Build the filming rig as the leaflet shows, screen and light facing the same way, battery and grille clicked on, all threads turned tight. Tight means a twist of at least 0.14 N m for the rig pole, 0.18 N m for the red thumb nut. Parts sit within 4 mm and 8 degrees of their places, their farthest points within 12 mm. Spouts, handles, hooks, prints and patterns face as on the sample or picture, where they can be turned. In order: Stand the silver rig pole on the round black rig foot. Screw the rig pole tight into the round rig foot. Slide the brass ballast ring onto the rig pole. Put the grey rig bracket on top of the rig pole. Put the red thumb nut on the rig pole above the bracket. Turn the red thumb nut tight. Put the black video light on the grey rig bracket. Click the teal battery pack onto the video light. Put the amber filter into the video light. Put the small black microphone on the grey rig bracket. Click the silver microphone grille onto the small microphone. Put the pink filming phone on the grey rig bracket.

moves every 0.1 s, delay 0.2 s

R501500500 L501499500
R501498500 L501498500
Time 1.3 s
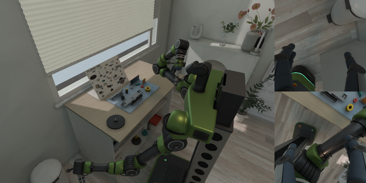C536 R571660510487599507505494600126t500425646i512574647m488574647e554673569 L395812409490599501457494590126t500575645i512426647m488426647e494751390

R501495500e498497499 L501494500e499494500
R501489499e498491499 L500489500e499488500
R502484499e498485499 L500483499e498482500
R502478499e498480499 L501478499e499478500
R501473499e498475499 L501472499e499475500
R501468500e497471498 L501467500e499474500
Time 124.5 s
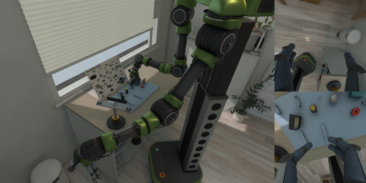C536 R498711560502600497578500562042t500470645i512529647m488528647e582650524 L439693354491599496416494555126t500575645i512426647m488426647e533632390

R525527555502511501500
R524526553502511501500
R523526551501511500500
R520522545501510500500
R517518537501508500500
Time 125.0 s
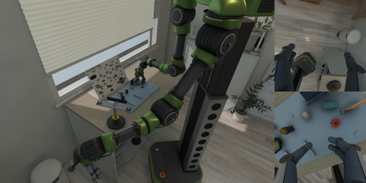C536 R511724585500600499589500546042t500470645i512529647m488528647e576651526 L439693354491599496416494555126t500575645i512426647m488426647e533632390

R513513527502506500500
R509509519502504500500
R506505511
hold
hold
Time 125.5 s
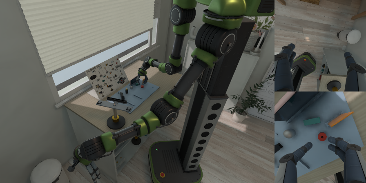C536 R516730597500600500592500538042t500470645i512529647m488528647e573651531 L439693354491599496416494555126t500575645i512426647m488426647e533632390

hold
hold
hold
R500500499
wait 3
R502507501
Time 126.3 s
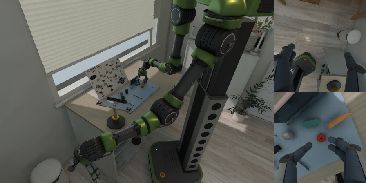C536 R516730597500600501592500538042t500470645i512529647m488528647e573651531 L439693354491599496416494555126t500575645i512426647m488426647e533632390

R502515501
R502521501499501501500
R501522501
R501521500
R501517500
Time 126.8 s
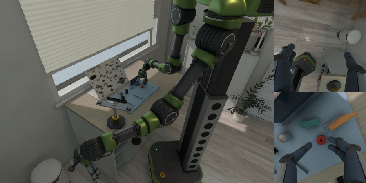C536 R517737598500600500593500538042t500470645i512529647m488528647e572651533 L439693354491599496416494555126t500575645i512426647m488426647e533632390

R501511500
hold
hold
Rt500504500i500496500m500496500
Rt500505500i500495500m500495500
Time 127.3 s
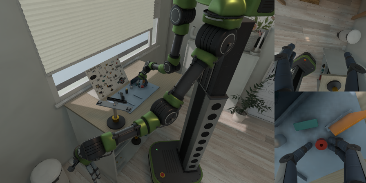C536 R517741598499600500593501537041t500470645i512529646m488528647e571651535 L439693354491599496416494555126t500575645i512426647m488426647e533632390

Rt500505500m500495500
Rt500505500i500495500m500495500
Rt500505500i500495500m500495500
Rt500505500i500495500m500495500
Rt500505500i500495500m500495500
Rt500501500i500499500m500499500
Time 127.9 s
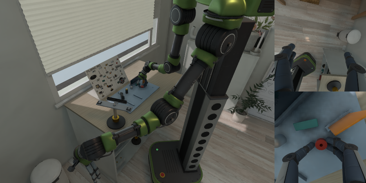C536 R517741598500600500593501537027t500478645i512521646m488522647e571651535 L439693354491599496416494555126t500575645i512426647m488426647e533632390

Rt500507497i500496498m500495498
Rt500513495i500491497m500490497
R501500500t500516494i500488496m500487496
hold
Ri500488496m500486495
hold
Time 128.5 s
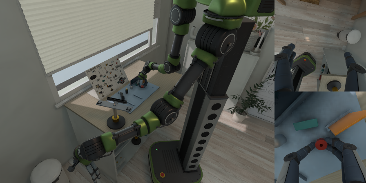C536 R517741598500600500593501537022t500481645i512520646m488521647e571651535 L439693354491599496416494555126t500575645i512426647m488426647e533632390

Rt500509497i500492498m500490497
hold
R501498500
R501491500t500510497
R501483500
